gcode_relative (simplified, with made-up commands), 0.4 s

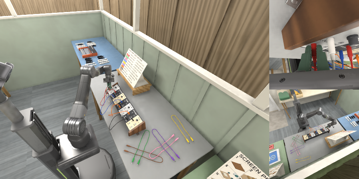R 455 422 79, -21 -58 -79, 71 -64 28, 9. Base. Camera 164 -660 1012, 37 66 -65, 88 -47 2

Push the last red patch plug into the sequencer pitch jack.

G91 G1 X-0.4 Y-0.3 Z-0.1 A-0.2 B0.1 C0.0 S24.0
